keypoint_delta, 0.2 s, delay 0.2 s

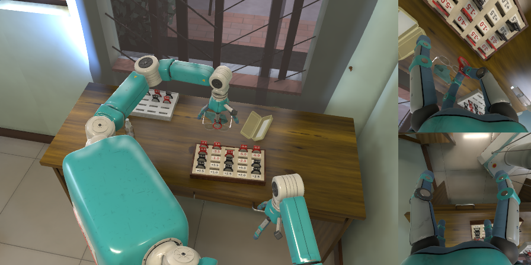R 239 1016 519, 0 100 0, -53 0 85, 126, tips 0 -73 123, 72 0 123, 0 72 123, -72 0 123. L 79 1031 991, -1 100 0, -14 -1 -99, 0, tips 0 5 123, 78 0 121, 0 -8 124, -75 0 122. Base. Camera 1197, 0 75 67, 100 0 0

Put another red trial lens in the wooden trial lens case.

R500500500500500500500500500i500500500 L577521439501500496502500505t500493496i500500500m500511494r500500500 B500500500
